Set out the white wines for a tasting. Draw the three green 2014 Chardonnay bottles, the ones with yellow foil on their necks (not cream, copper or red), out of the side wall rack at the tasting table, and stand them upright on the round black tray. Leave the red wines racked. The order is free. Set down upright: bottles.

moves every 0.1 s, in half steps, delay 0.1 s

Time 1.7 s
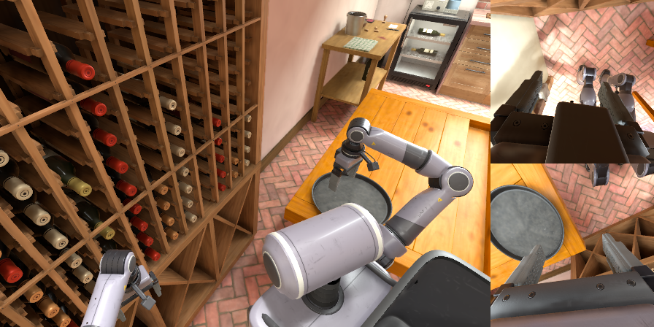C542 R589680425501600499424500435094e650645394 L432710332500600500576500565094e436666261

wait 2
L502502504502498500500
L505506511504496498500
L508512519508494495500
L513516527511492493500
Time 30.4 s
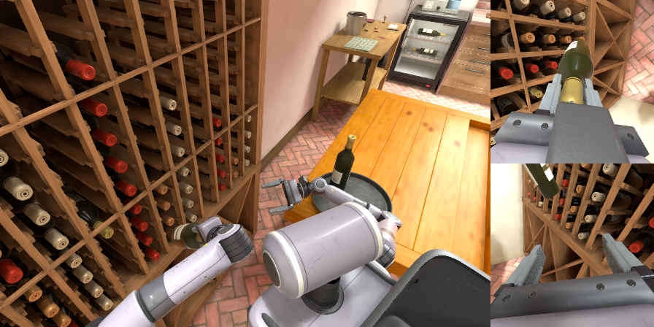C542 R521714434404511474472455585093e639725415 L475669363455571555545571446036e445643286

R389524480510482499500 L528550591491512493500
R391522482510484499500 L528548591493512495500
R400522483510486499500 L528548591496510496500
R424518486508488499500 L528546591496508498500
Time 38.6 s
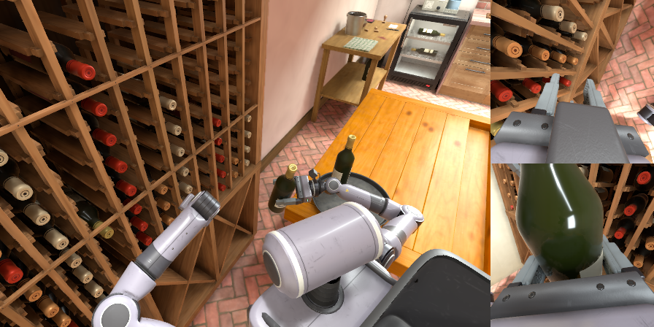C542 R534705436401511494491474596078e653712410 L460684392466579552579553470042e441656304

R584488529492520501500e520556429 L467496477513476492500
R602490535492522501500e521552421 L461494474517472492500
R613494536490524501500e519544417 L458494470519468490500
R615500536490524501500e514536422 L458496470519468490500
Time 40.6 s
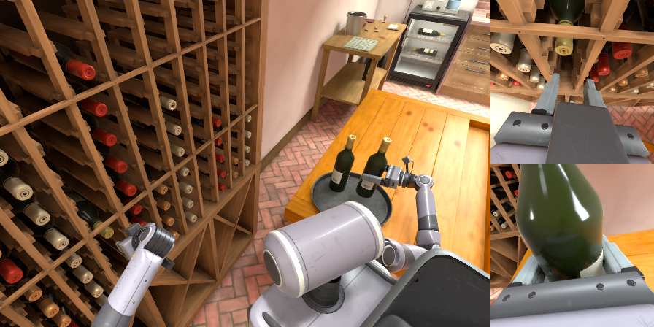C542 R634712477416516551552500585078e662724382 L419680363437564543559505580042e433667274

L491500491504492498500
L496500496
hold
hold
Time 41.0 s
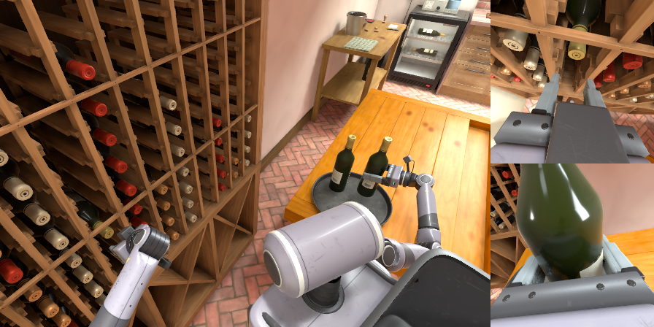C542 R634712478416516552553500585078e662724383 L417680361435564541553500585042e433667273

hold
hold
R498490498 L498500496
L496502496
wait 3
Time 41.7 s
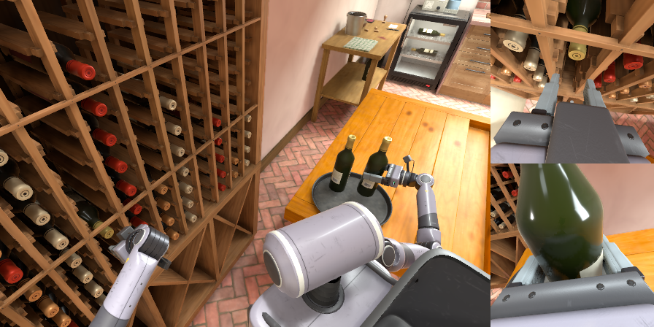C542 R634711478416517552553500585078e662724383 L416680361435564541553500585042e433667273

R500500496 L489504505
R498510496 L475510513
R498526498 L460516523
R500532498 L449514530
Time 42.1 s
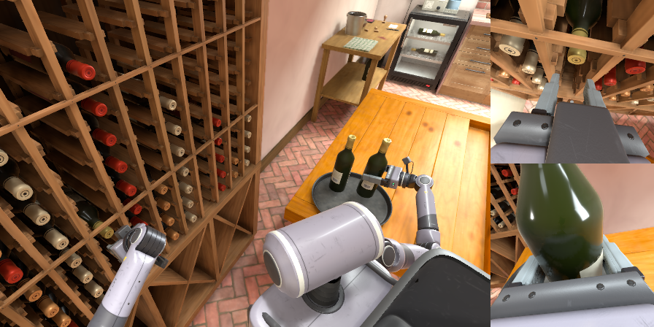C542 R634714478416516552553500585078e662724383 L413681363435564541553500585042e433668274

R502528498 L447510530
R500516498 L455502527
R498506498 L468500518
R498502498 L479498510
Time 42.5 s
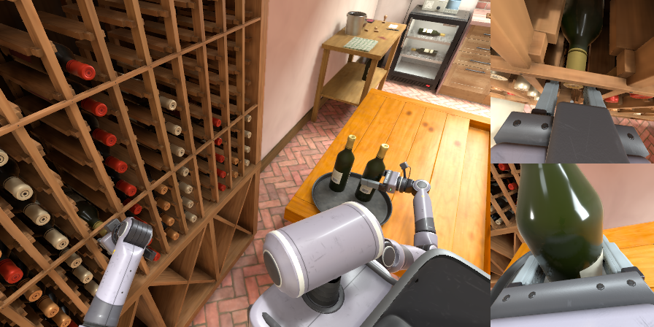C542 R634720478416516552553500585078e661727382 L403683370435565540553500585042e432669279

R500498496 L488500503
L496500500
hold
hold
hold
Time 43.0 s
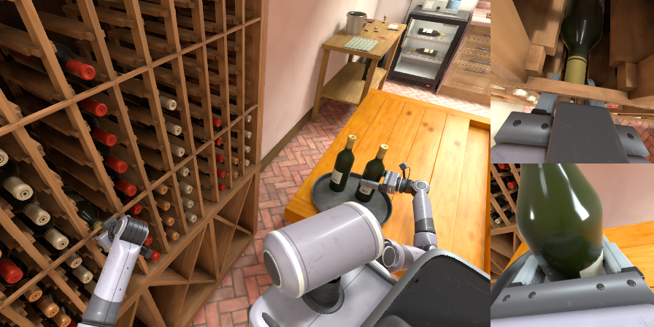C542 R634721478416517552553500585078e661727382 L401683371435564541553500585042e432669280

R500494498500500500500
hold
hold
hold
R500494498500500500500
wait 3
R500492498500500500515 L500500498500502500476
R500498498
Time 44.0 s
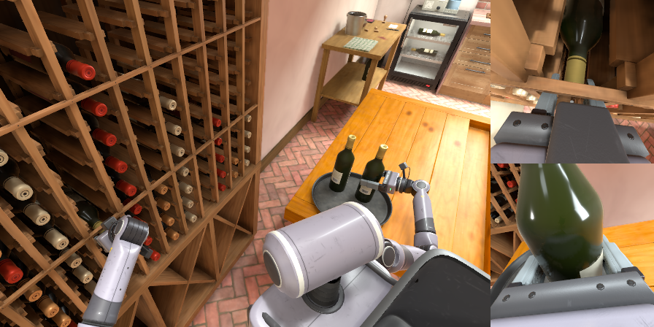C542 R634721478416518552552500585078e661727382 L401683371435564541553500585042e432669280

hold
hold
hold
hold
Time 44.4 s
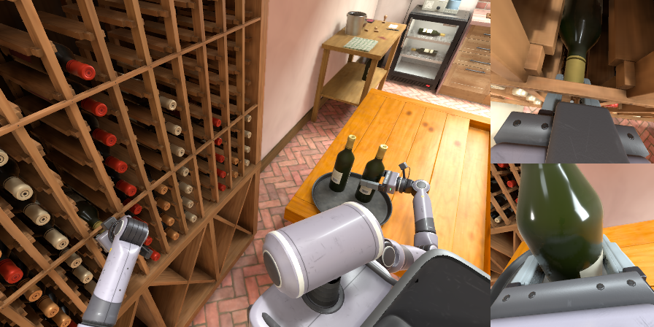C542 R634720478416517552552499585093e661727382 L401683371435564541554500584030e432669280

hold
R506492497500500502500 L499500494
R513476492 L505500491
R525450485 L516500484
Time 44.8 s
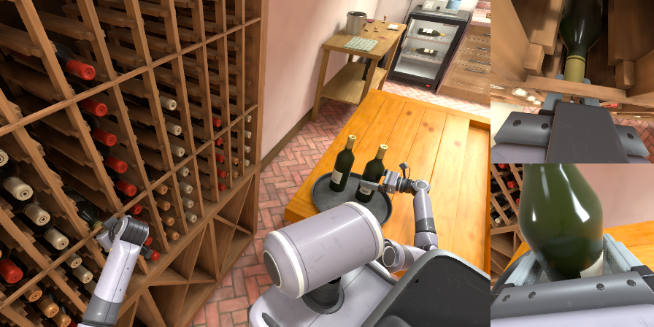C542 R634720478416517552552500585093e661727382 L401683371435564541554500584030e432669280

R538422476 L528500477
R545402471 L541500469
R547398469 L550500462
R539396468504498502500 L560500457
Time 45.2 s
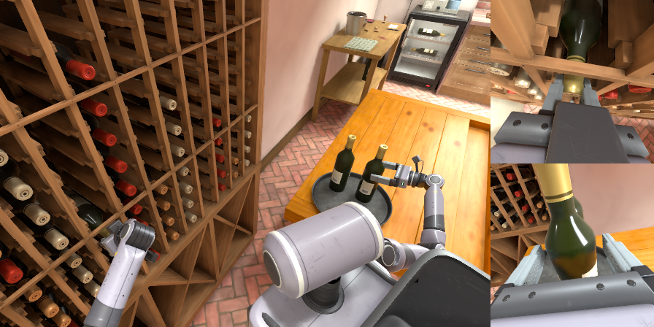C542 R642706473416517552552500585093e664721381 L407683367435564542554500584030e432670277

R528396465508496501500 L563500455
R508396461514492502500 L563500455e505494473
R487396455522486502500 L565502455e507490475
R466402451528482503500 L565502453
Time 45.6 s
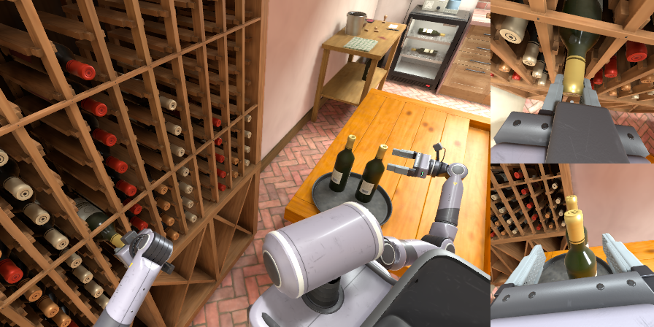C542 R647684466415514550550496586093e666714384 L420683359435564541554500584030e432669272

R450412451531480507500 L565502453
R434430453529480509500 L563500455
R419448457527478511500e490522503 L565500455
R405468458526476513500e488530499 L564498457
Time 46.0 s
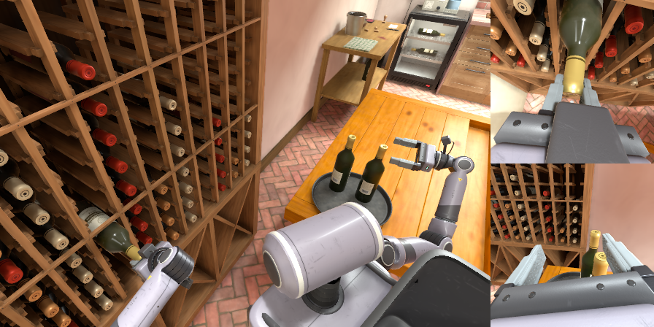C542 R638666456408501540539479590093e665715387 L434683350436564542554500584030e433668268

R395482461526474515500e482538500 L562498457
R389490462526474517500e478540504 L554498464e510474497
R389492462526474517500e477536509 L547496469500498502500e513468494
R389492462524474517500 L534496478e511472493
